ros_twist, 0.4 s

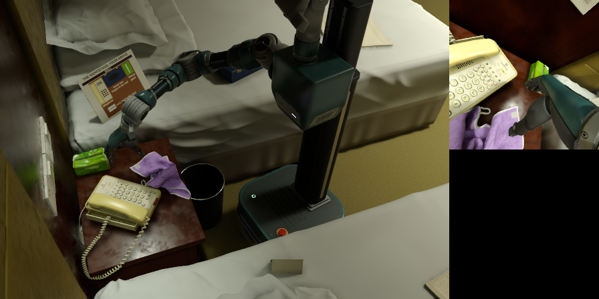R 599 -263 95, -17 8 -98, 89 -41 -19, 96, tips 15 -10 123, 21 104 125, 4 104 125, -12 104 122, -28 103 103. Base. Camera 791 814 1212, -34 -60 -72, -87 49 -1

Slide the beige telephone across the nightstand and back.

twist: {linear: {x: 0.011, y: 0.008, z: -0.039}, angular: {x: 0.00, y: -0.03, z: 0.01}}
gripper: {position: 0.096}
thumb: {thumb_x: 0.000, thumb_y: 0.000, thumb_z: 0.000}
index: {index_x: 0.000, index_y: 0.000, index_z: 0.000}
middle: {middle_x: 0.000, middle_y: 0.000, middle_z: 0.000}
ring: {ring_x: 0.000, ring_y: 0.000, ring_z: 0.000}
little: {little_x: 0.000, little_y: 0.000, little_z: 0.000}
cmd_vel: {linear: {x: 0.000, y: 0.000}, angular: {z: 0.000}}
